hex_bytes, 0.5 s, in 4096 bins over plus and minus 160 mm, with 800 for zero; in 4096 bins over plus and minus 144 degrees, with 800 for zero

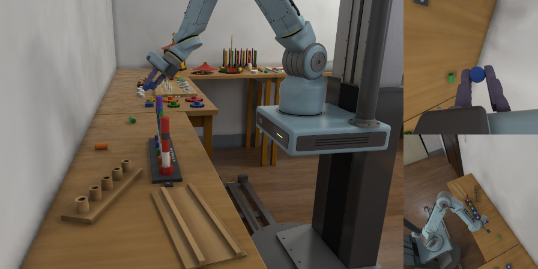R -163 198 1158, -61 75 -26, -55 -64 -54, 20. Base. Camera 361, 0 30 95, 100 0 0

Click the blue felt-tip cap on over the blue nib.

B2EA537098768878F2FFF800800800
